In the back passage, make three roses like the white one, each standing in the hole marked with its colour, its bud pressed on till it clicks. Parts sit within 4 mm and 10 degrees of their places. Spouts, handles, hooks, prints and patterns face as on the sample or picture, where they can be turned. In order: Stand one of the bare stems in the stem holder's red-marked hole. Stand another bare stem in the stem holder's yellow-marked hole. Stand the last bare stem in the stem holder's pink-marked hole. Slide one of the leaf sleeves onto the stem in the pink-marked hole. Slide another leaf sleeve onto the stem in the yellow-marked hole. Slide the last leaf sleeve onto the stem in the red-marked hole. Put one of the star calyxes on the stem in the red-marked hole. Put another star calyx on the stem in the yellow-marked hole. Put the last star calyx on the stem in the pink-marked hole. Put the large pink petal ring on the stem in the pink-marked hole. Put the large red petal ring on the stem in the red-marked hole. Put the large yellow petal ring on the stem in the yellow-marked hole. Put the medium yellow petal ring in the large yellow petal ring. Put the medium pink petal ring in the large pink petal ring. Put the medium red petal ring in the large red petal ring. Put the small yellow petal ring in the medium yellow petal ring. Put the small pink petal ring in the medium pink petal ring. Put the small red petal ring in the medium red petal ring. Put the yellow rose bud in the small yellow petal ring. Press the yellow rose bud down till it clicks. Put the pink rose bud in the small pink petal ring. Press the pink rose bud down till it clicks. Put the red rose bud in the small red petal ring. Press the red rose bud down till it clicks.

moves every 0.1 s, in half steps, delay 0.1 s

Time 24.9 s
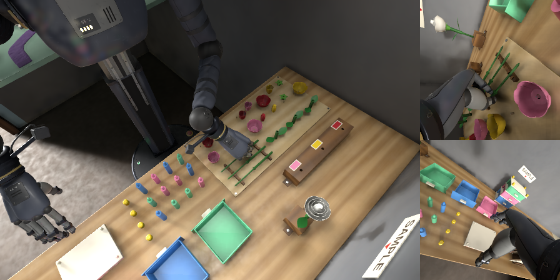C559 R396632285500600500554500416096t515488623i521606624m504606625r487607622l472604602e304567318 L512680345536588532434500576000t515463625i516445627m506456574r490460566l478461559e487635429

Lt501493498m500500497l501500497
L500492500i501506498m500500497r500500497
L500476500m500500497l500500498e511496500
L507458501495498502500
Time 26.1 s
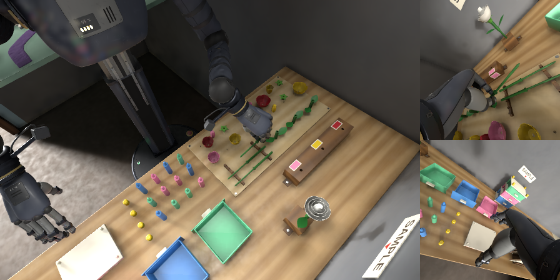C559 R396632285500600500554500416096t515488623i521606624m504606625r487607622l472604602e304567318 L529661349521598505421514560000t515463624i516445626m506456567r490459560l478460554e494632442

L562478516469484510500
L562480516469484510500
L562480516470484511500
L563482518472484511500
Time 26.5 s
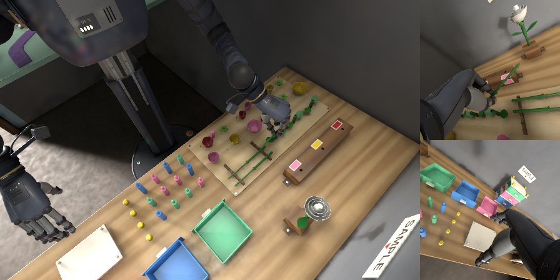C559 R396632285500600500554500416096t515488623i521606624m504606625r487607622l472604602e304567318 L542656351514598484413520546000t515463624i516445626m506456567r490459560l478460554e496630449

L565484517471482509500
L565488517469482510500
L564488515470484511500
L564490515470484511500e505494511
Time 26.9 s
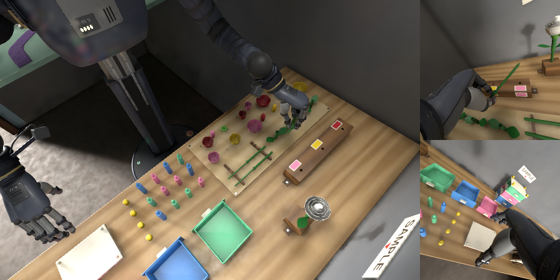C559 R396632285500600500554500416096t515488623i521606624m504606625r487607622l472604602e304567318 L556653354510593464407521529000t515463624i516445626m506456567r490459560l478460554e496629452

L563492518469484510500
L563494518469484510500
L565496517469484510500
L567496516469482510500
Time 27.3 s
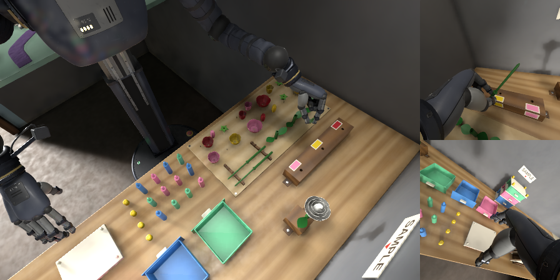C559 R396632285500600500554500416096t515488623i521606624m504606625r487607622l472604602e304567318 L570651357508583445403519514000t515463624i516445626m506456567r490459560l478460554e496628453

L565500517472482511500
L564502515472484511500
L564504515469484510500
L564508515469484510500
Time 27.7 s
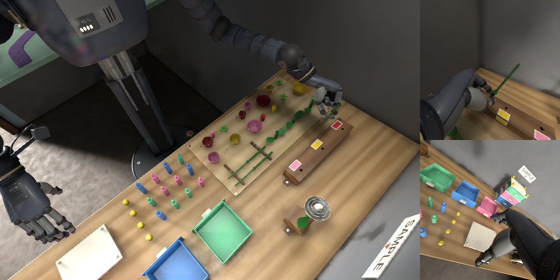C559 R396632285500600500554500416096t515488623i521606624m504606625r487607622l472604602e304567318 L584650360510570429401512498000t515463624i516445626m506456567r490459560l478460554e498628450

L562510516470482511500
L557510514474484510500
L547510512477486508500
L535508508483490506500
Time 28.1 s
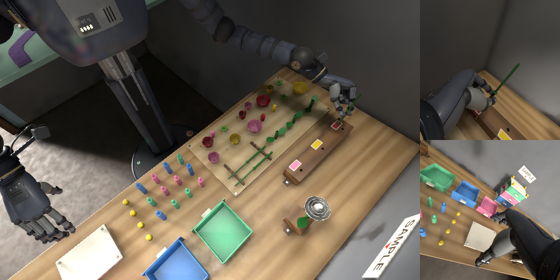C559 R396632285500600500554500416096t515488623i521606624m504606625r487607622l472604602e304567318 L597652363515554417401503484000t515463624i516445626m506456567r490459560l478460554e501627447

L520506504488494503500
L510504502
L503502501498498501500
hold
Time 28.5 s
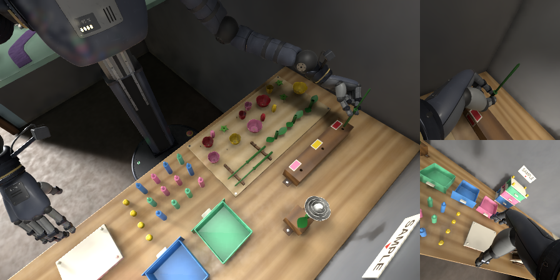C559 R396632285500600500554500416096t515488623i521606624m504606625r487607622l472604602e304567318 L601653364517548414402500481000t515463624i516445626m506456567r490459560l478460554e503626446

hold
hold
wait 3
L502502499
L501506497501500502500
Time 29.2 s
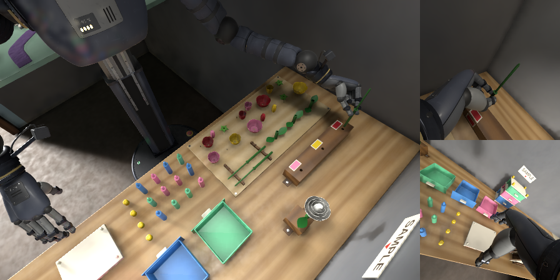C559 R396632285500600500554500416096t515488623i521606624m504606625r487607622l472604602e304567318 L601653364517548414402499480000t515463624i516445626m506456567r490459560l478460554e503627445

L501506497
L501506497501500502500
L501508497
L500508500
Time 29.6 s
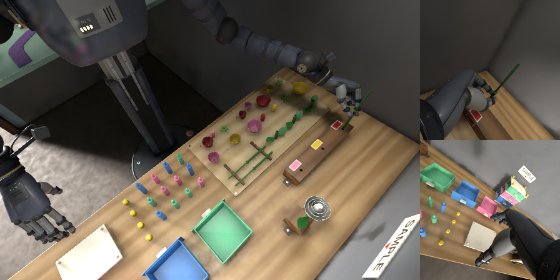C559 R396632285500600500554500416096t515488623i521606624m504606625r487607622l472604602e304567318 L601654363517548414402498480000t515463624i516445626m506456567r490459560l478460554e503627445

L500508500
L500508500
L500506500
L500508500
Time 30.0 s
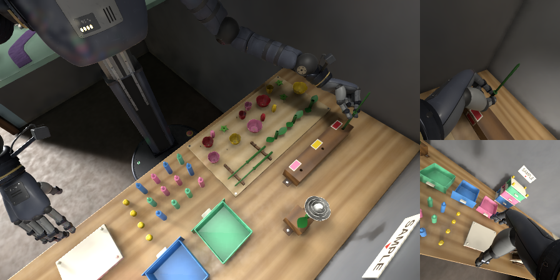C559 R396632285500600500554500416096t515488623i521606624m504606625r487607622l472604602e304567318 L601656363517548414402498480000t515463624i516445626m506456567r490459560l478460554e503626444

L500516500
L501524502
L501532502
L500536500
